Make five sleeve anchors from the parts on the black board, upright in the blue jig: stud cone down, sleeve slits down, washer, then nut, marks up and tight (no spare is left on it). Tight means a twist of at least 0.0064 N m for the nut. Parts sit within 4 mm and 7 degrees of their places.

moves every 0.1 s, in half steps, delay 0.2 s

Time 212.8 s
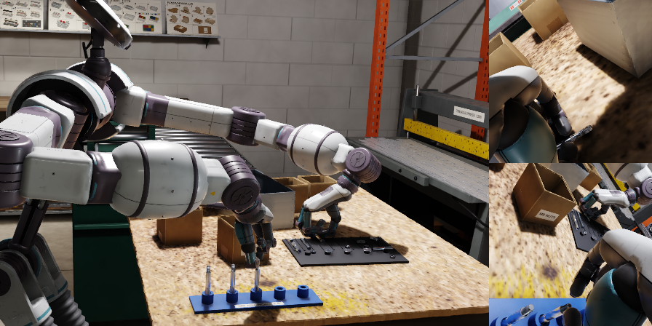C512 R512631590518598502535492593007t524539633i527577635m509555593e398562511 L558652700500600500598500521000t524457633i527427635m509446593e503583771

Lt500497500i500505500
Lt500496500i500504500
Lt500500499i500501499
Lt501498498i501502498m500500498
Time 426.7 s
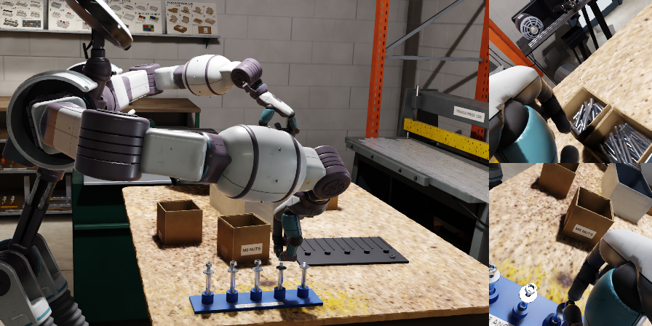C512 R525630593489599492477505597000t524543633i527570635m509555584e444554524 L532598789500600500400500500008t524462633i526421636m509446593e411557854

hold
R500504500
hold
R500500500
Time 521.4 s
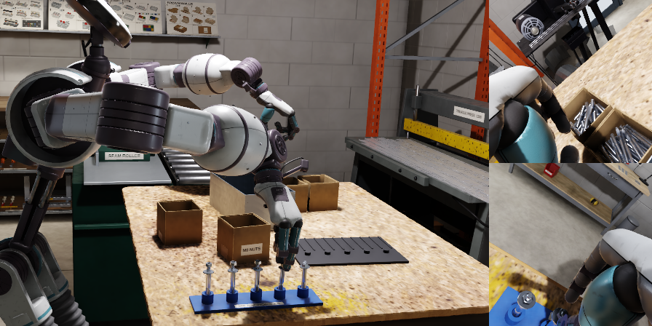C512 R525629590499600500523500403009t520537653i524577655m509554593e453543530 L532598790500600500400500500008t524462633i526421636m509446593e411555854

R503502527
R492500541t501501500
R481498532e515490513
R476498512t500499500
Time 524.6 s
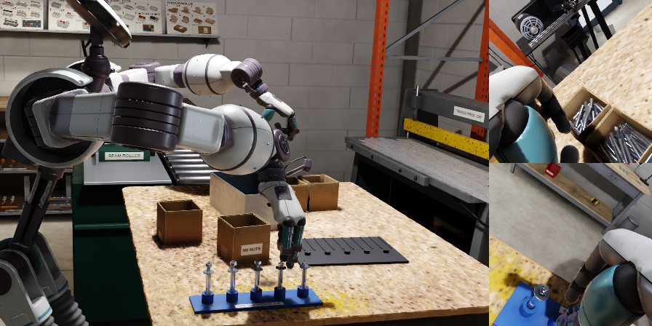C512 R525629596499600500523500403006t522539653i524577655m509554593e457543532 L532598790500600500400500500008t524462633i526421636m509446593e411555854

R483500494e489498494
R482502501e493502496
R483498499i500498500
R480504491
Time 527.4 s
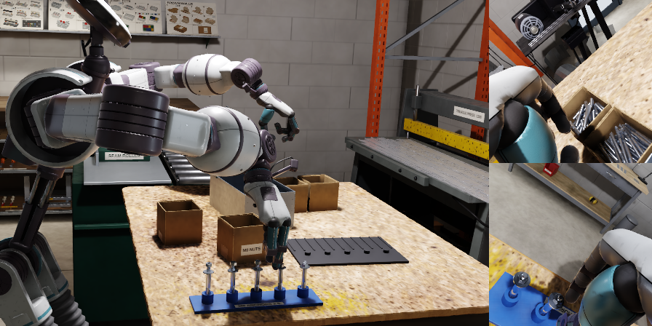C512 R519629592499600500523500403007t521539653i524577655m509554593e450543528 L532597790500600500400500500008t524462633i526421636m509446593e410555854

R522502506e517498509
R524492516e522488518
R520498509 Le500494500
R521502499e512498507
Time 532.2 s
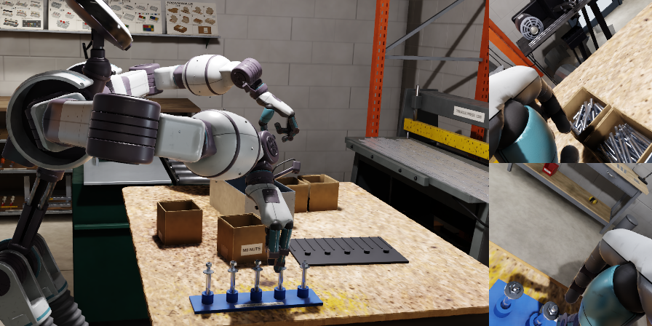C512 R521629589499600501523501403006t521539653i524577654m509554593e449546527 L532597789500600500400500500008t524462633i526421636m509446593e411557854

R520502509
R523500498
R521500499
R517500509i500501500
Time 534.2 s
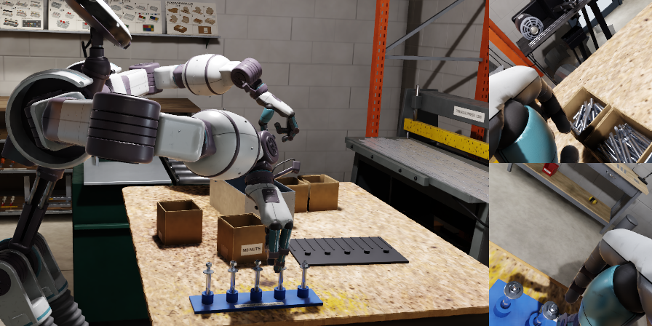C512 R521629589499600501523501403007t521539653i523577655m509554593e449547527 L532597789501600500400501500008t524462633i526421636m509446593e411556854

R521500508e518488513
R521500499e512496507 Le500504500
R523498501
R517506509
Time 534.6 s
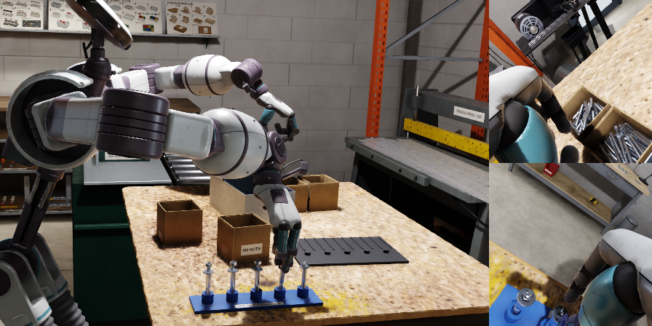C512 R525629590499600500523500403008t520537654i523577655m509554593e453544529 L532597790501600500400501500008t524462633i526421636m509446593e411556854

R508494526
R490500536
R481500529
R476498512
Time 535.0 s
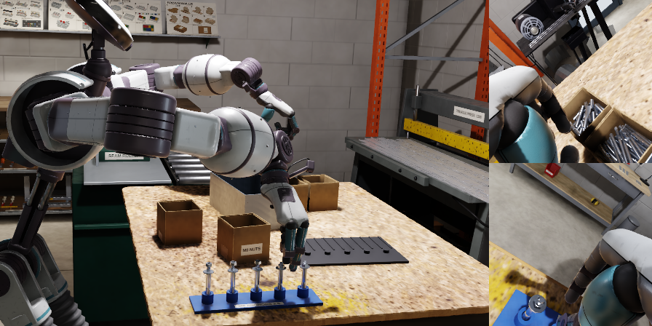C512 R528629592499600500523501403007t521539653i523577655m509554593e456545531 L532597789500600500400500500008t524462633i526421636m509446593e411557854

R479500495
R483502488
R483502494
R480502499i500501500
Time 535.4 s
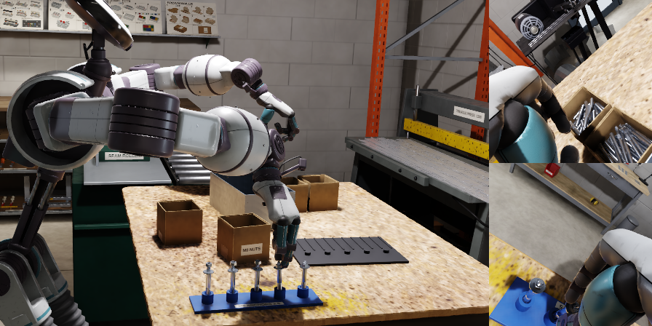C512 R523629596500600500523500403007t521539653i523577655m509554593e455545531 L532597789500600500400500500008t524462633i526421636m509446593e411557854

R479502498
R480502494e486498491
R489500494i500499500
hold
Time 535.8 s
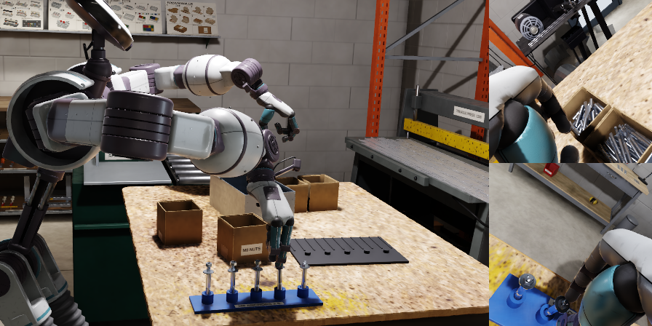C512 R520629595500600500523500403007t521539653i523579655m509554593e453546529 L532598789500600500400500500008t524462633i526421636m509446593e411557854

hold
hold
hold
hold
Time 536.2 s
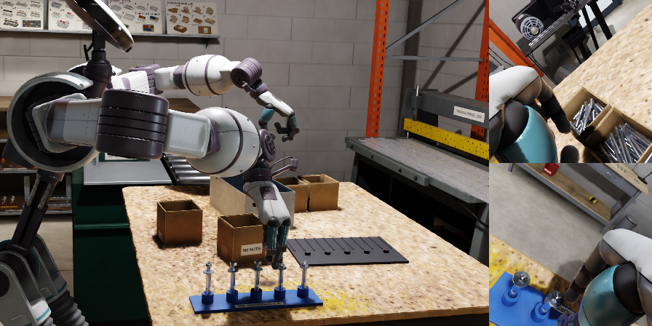C512 R519629594500600500523500403007t521539653i523578655m509554593e452545529 L532597789500600500400500500008t524462633i526421636m509446593e411558854

R503500480
R508500462
R515500469
R522500488
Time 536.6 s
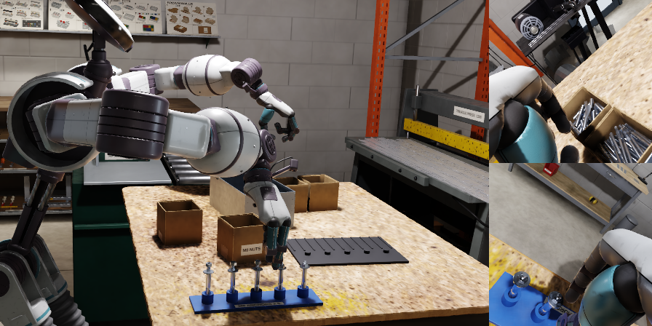C512 R519629592499600500523500403007t521539653i523578655m509554593e449546527 L532598790500600500400500500008t524462633i526421636m509446593e411558855

R524500505
R521500513
R520500509e517492512
R521500499e512490510
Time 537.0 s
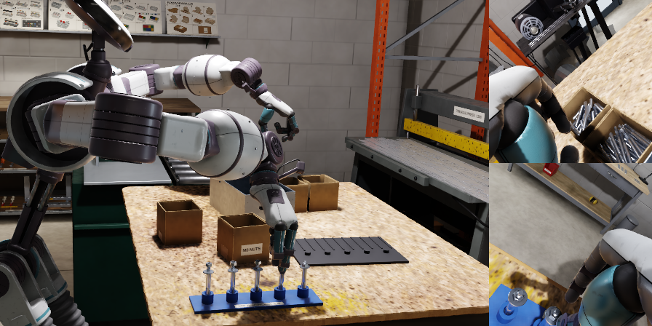C512 R523629589499600501523501403007t521539653i523578655m509554593e451546528 L532597789500600500400500500008t524462633i526421636m509446593e411557854

R521502499
R515506508
R505500526
R493498537
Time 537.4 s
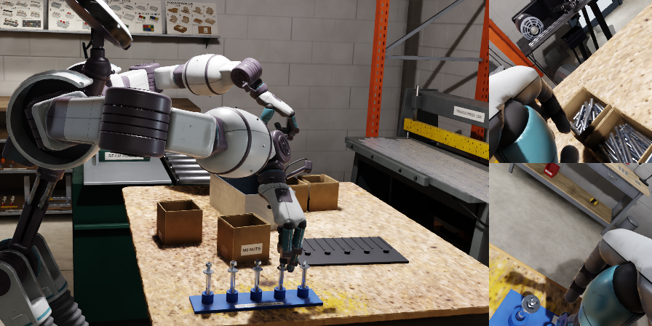C512 R527629590499600500523501403007t521538654i523578655m509554593e454545530 L532597789500600500400500500008t524462633i526421636m509446593e411556854

R481498529
R474500513
R477500496
R482502490
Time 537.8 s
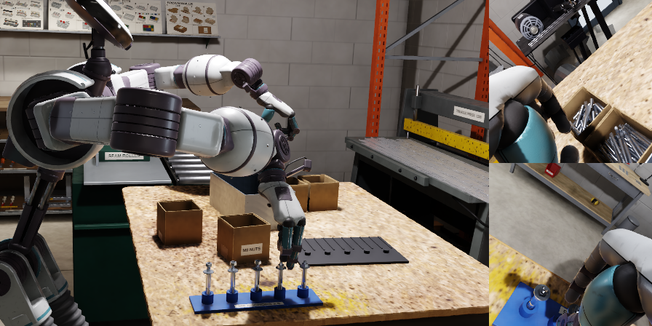C512 R526629596500600500523500403007t521539653i523578655m509554593e457545532 L532598790500600500400500500008t524462633i526421636m509446593e411556854

R483502494
R483502499
R480502499i500498499e492494497
R482500490e483496491
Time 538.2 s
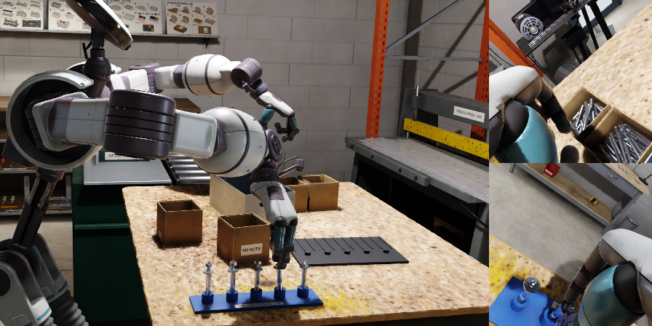C512 R522629595500600500523500403008t521539653i523579656m509554593e454546530 L532598789500600500400500500008t524462633i526421636m509446593e411556854

R492498474i500498499
R503500462
R515500469
R523500487i500501501
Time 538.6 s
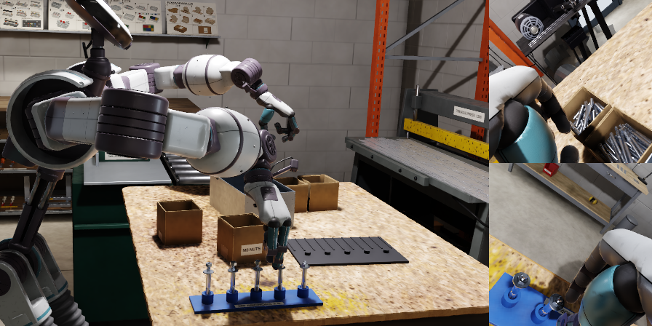C512 R519629592499600500523500403007t521539653i524577654m509554593e449546527 L532598790500600500400500500008t524462633i526421636m509446593e411556855

R524500505
R519500515
R520500509
R521500499
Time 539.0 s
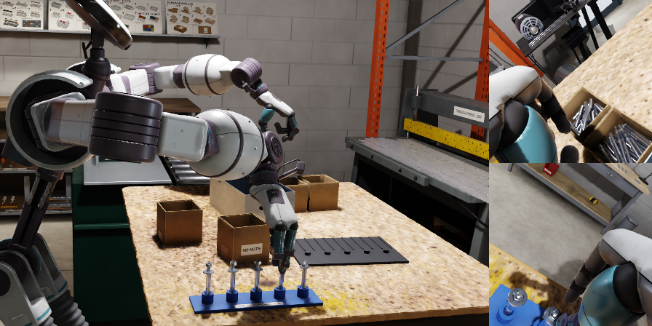C512 R523629589499600501523501403007t521539653i524578655m509554593e451546528 L532598789500600500400500500008t524462633i526421636m509446593e411556854

R521502499
R518502508e519490515
R505502526
R492498538
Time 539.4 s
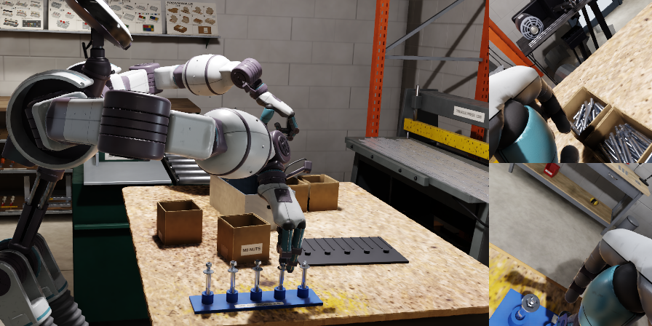C512 R527629590499600500523501403008t521538654i524578655m509554593e454545530 L532597789500600500400500500008t524462633i526421636m509446593e411556854

R481498529
R476500512
R479502495
R482500490
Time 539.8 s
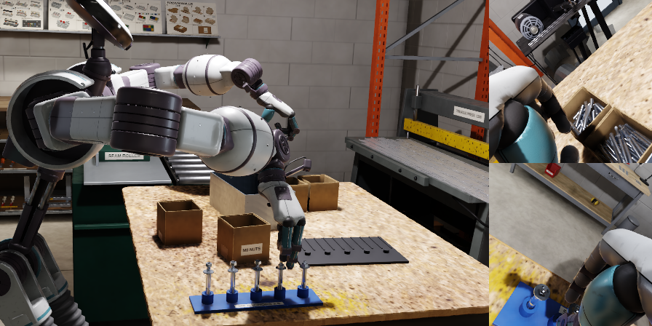C512 R526629596500600500523500403007t521539653i524578655m509554593e457544532 L532598790500600500400500500008t524462633i526421636m509446593e411556854

R483502494
R482502501i500499499
R479502498
R480500494i500497499
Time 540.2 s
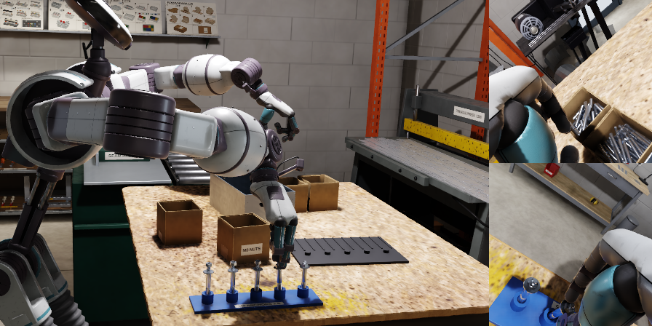C512 R522629595500600500523500403008t521539653i524580656m509554593e454545530 L532597789500600500400500500008t524462633i526421636m509446593e411556854

R490500493
hold
Ri500501500
R500500500
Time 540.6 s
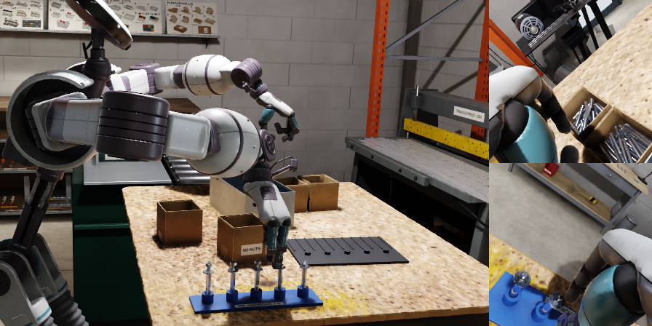C512 R519629594500600500523500403006t521539653i524577655m509554593e452546529 L532597789500600500400500500008t524462633i526421636m509446593e411556854

R497496500
R490480495e490488498
R480466491 Le500502500
R460472483e460496477
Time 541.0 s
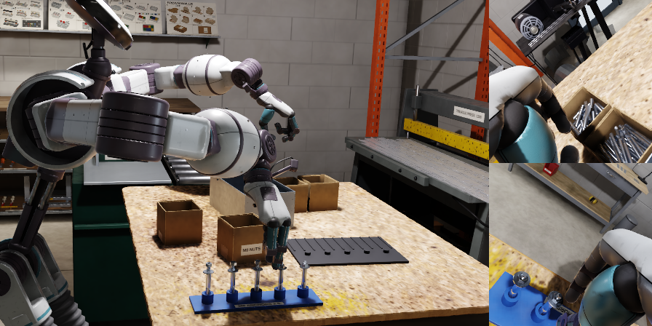C512 R518628594499600500523500403007t521539653i524577655m509554593e451545528 L532598789500600500400500500008t524462633i526421636m509446593e411556854

R437494477e449510471
R443494480
R455500484
R476502492
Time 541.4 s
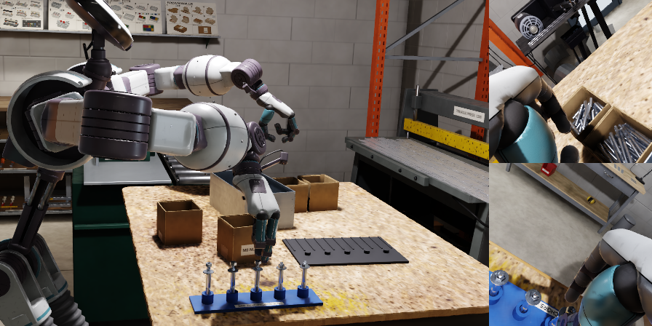C512 R509624590500600500523500403007t521539653i524578655m509554593e441546523 L532597789501600500400501500008t524462633i526421636m509446593e411557854

hold
hold
hold
R503506500
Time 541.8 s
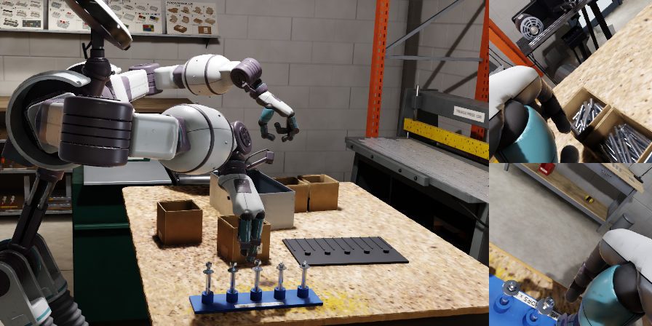C512 R505624589500600500523500403007t521539653i524578655m509554593e439547521 L532598789500600500400500500008t524462633i526421636m509446593e411557854

R503512500
R503516500499500501500
R503516500
R500514500
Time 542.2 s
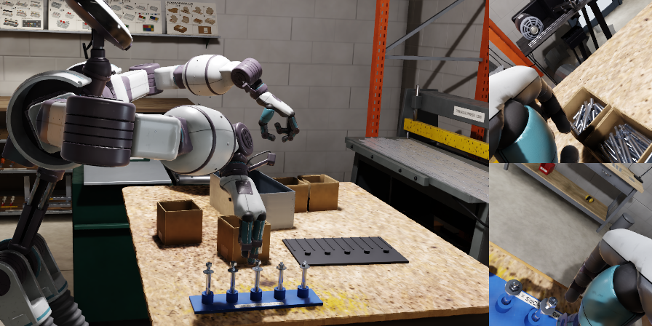C512 R505625589499600500523500403007t521539653i524578655m509554593e440548522 L532597789500600500400500500008t524462633i526421636m509446593e411557854

R500510497
R503506486
R509502478
R515500481
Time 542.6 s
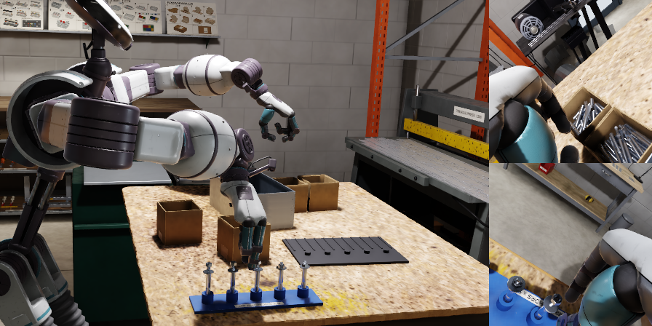C512 R505628588499600500523500403007t521539653i524578655m509554593e440549522 L532598789500600500400500500008t524462633i526421636m509446593e411557854

R522500491
R524500505e518490510
R521500513e524486513 Le501500501
R521500508
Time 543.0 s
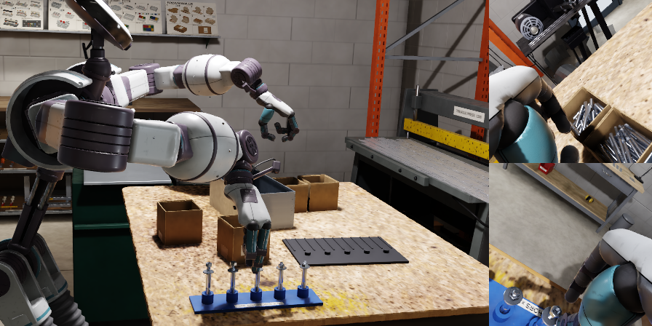C512 R508628585499600500523500403007t521539653i524578655m509554593e439549521 L532597789500600500400500500008t524462633i526421636m509446593e411557854

R521504499
R523494501
R517500509t502503499
R503502527
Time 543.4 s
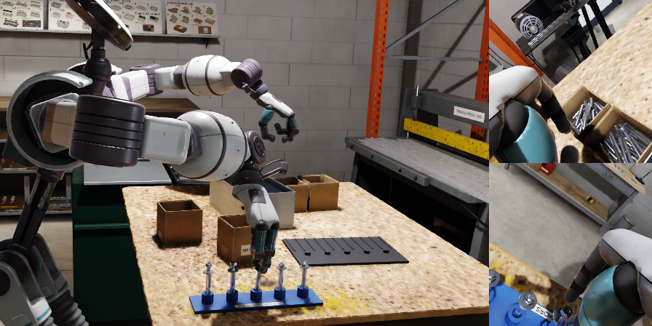C512 R513628587499600500523500403009t520536654i524578655m509554593e443547524 L532597790501600500400501500008t524462633i526421636m509446593e411557855

R492500541
R481500532
R476500512t500499500
R478500494
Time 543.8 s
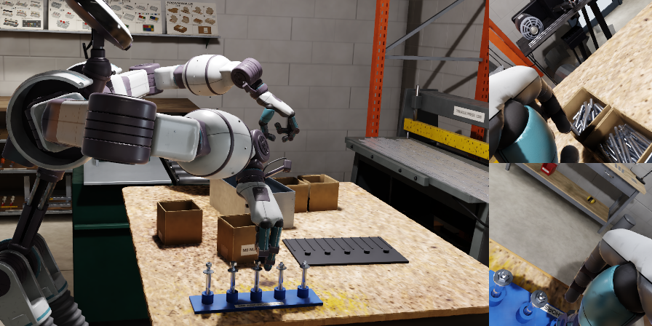C512 R513628593499600500523500403006t522539653i524578655m509554593e449547526 L532598789500600500400500500008t524462633i526421636m509446593e411557854

R482500490e483498491
R483500494e486498491
R482500501i500498500e492496497
R480500499e488506493
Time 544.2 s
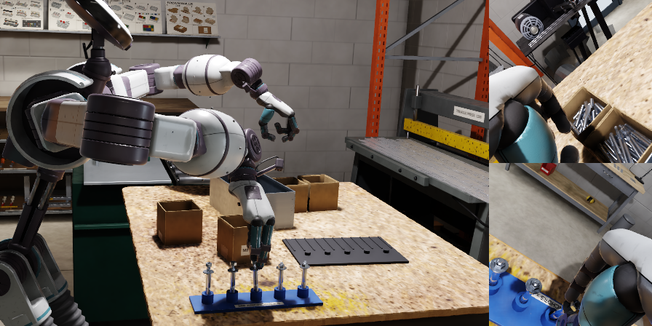C512 R509628592499600500523500403008t522539653i524579655m509554593e445547525 L532597789501600500400501500008t524462633i526421636m509446593e411557854

R486496491e480502491
R491506470i500498500e469510482
R507498458e462506480 Le500502500
R514504468i500501500
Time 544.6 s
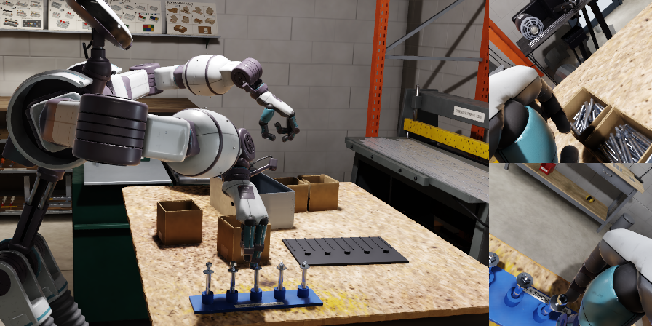C512 R506628591499600500523500403007t522539653i524577655m509554593e441547523 L532597790500600500400500500008t524462633i526421636m509446593e411557855

R524492488i500501500
R521506505
R521500513
R521498508
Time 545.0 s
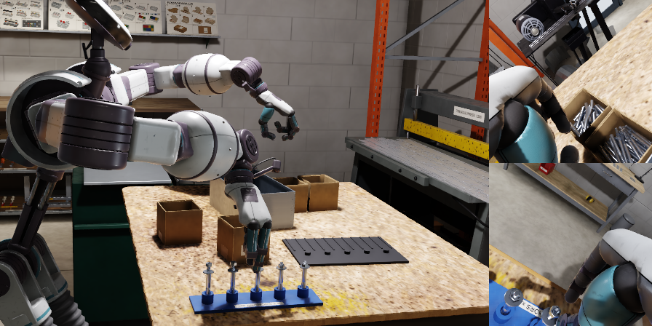C512 R509629585499600500523500403007t522538653i524577655m509554593e440548522 L532597789500600500400500500008t524462633i526421636m509446593e411557854

R521500499t501502500
R521500499
R517500509t501503500
R503500527t501504500
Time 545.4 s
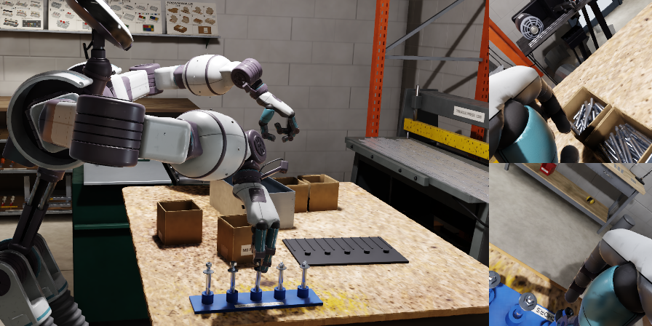C512 R513628587499600500523500403009t521536653i524577655m509554593e443548524 L532598790500600500400500500008t524462633i526421636m509446593e411557855

R492500541t500502500e529488516
R481500532t499500500e517492509
R477500513t500499500e500498500
R476502495t500499500e485506490
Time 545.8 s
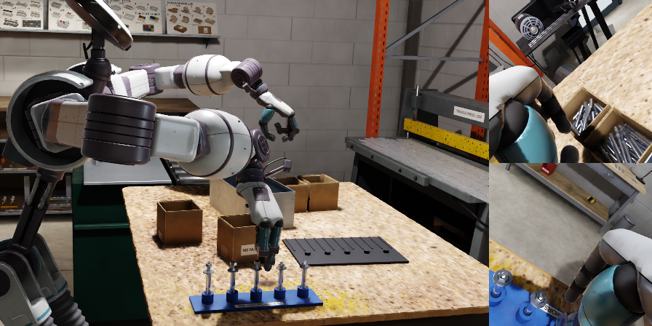C512 R514628592499600500523500403006t522540653i524577655m509554593e448546527 L532597789500600500400500500008t524462633i526421636m509446593e411557854

R483496488e480498491
R482504492e488504493 Le499498499
R483498502
R479506501i500499500
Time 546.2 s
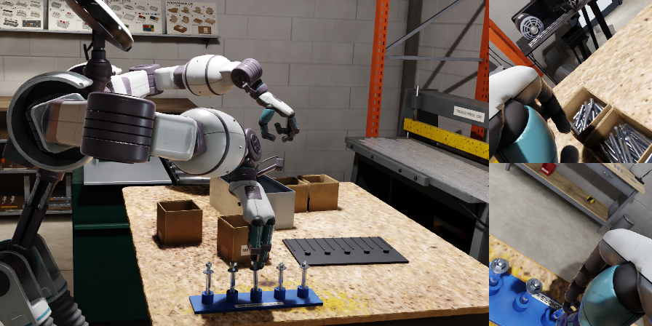C512 R510628592499600500523500403007t521539653i524579655m509554593e446547525 L532598789500600500400500500008t524462633i526421636m509446593e411557854

R486494494i500498500
R489500491
hold
hold
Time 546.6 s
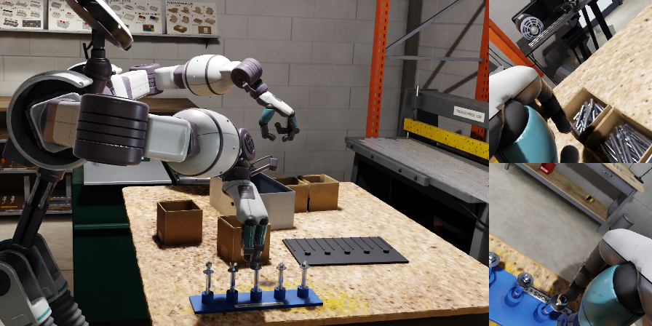C512 R506628591499600500523500403007t521539653i524578655m509554593e443548523 L532598790500600500400500500008t524462633i526421636m509446593e411557855

hold
hold
hold
hold
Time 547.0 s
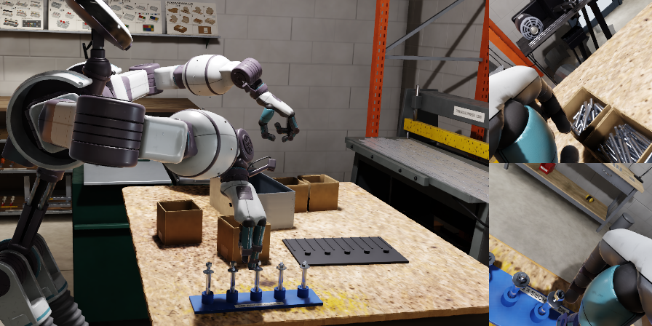C512 R505628591499600500523500403006t521539653i524577655m509554593e443548523 L532598789500600500400500500008t524462633i526421636m509446593e411557854

R504500477
R510502461
R515502467
R520500486
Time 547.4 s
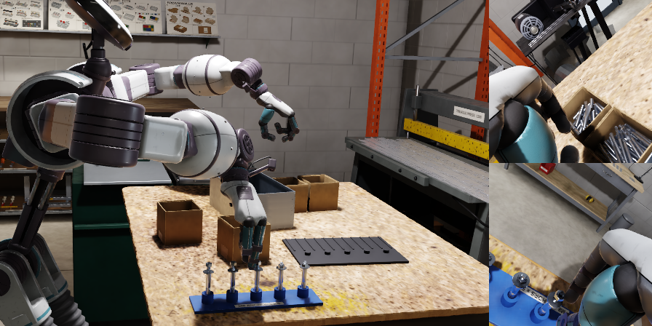C512 R506628588499600500523500403006t521539653i524577655m509554593e439549521 L532598790500600500400500500008t524462633i526421636m509446593e411557854

R522500506
R522500515
R522500509e518488508
R521500499
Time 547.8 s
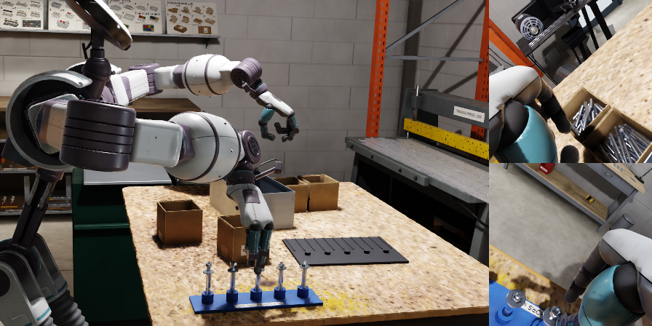C512 R510628586499600500523500403007t520538653i524577655m509554593e441549522 L532597789500600500400500500008t524462633i526421636m509446593e411557854

R518500499
R517496509
R505500526t501503499
R493500539
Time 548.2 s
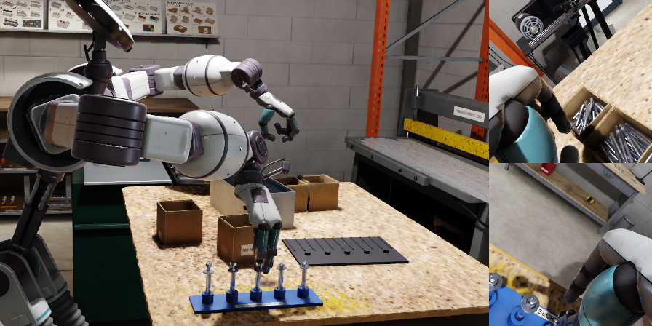C512 R514628587499600500523500403008t521537654i524577655m509554593e445547524 L532597789501600500400501500008t524462633i526421636m509446593e411558855

R481500532t499500500
R475500515t500499500
R477502496
R482502490
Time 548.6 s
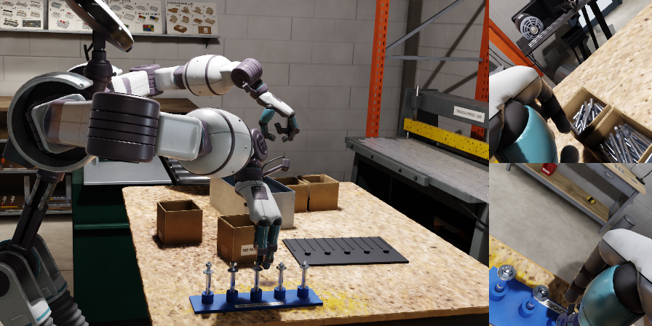C512 R512628593499600499523500403006t522539653i524577655m509554593e448547526 L532598790500600500400500500008t524462633i526421636m509446593e411558855

R482502492e486496494
R482500501i500499499
R480498499i500498499
R482502490
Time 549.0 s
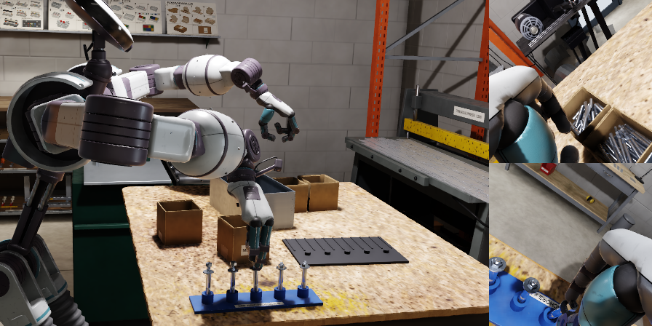C512 R508628592499600500523500403008t522539653i523579656m509554593e445546525 L532597789501600500400501500008t524462633i526421636m509446593e411556854

R494498470
R506500459
R515502467
R523500487
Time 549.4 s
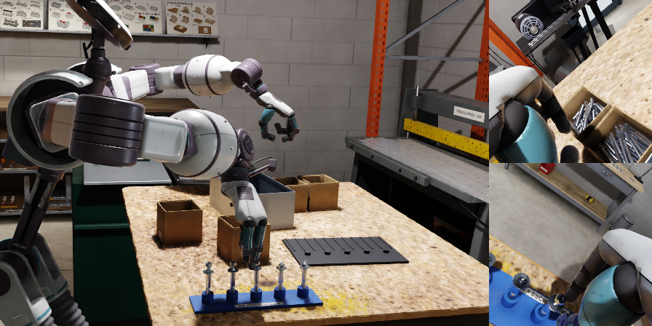C512 R506628588499600500523500403007t522539653i523577655m509554593e439549522 L532598790500600500400500500008t524462633i526421636m509446593e411557854

R522500506
R519500515
R521500508
R524500499
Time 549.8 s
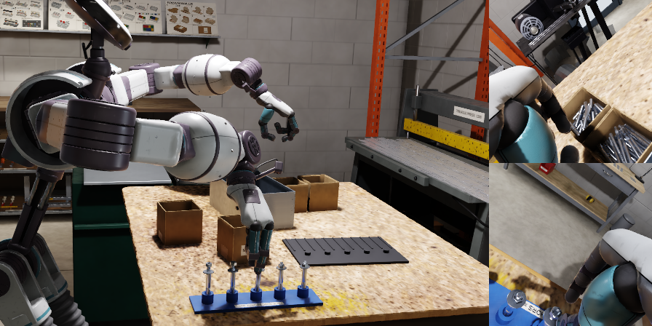C512 R510628586499600500523500403008t521538653i523577655m509554593e441548522 L532598789500600500400500500008t524462633i526421636m509446593e411557854

R521500499t501502500e514488509
R517500509t501503500 Le500502500
R503500527t500503500e525490515
R489504541t500501500e529494516 Le501508501
